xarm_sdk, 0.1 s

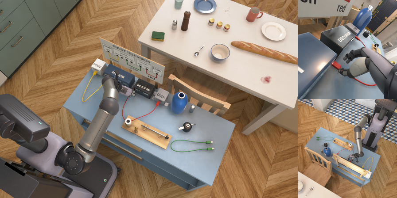R 590 -112 34, 30 1 -95, 4 -100 1, 26, tips 12 20 104, 20 58 105, 5 59 105, -8 34 55. Base. Camera 56 -512 1352, 38 19 -91, 47 -88 1
arm.set_servo_cartesian([590.0, -111.7, 33.9, 179.7, -17.3, 2.2])
arm.set_gripper_position(274)
arm.move_thumb(12.4, 20.0, 104.3)
arm.move_index(20.1, 58.4, 104.9)
arm.move_middle(5.1, 58.7, 105.0)
arm.move_ring(-8.2, 33.7, 55.1)
base.move(0.0, 0.0, 0.0)

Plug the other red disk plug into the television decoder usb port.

arm.set_servo_cartesian([598.5, -111.5, 19.1, 179.7, -9.8, 2.2])
arm.set_gripper_position(279)
arm.move_thumb(12.6, 20.0, 104.4)
arm.move_index(20.1, 58.5, 104.9)
arm.move_middle(5.1, 58.6, 105.0)
arm.move_ring(-8.2, 33.6, 55.2)
base.move(0.2, 0.0, 0.0)
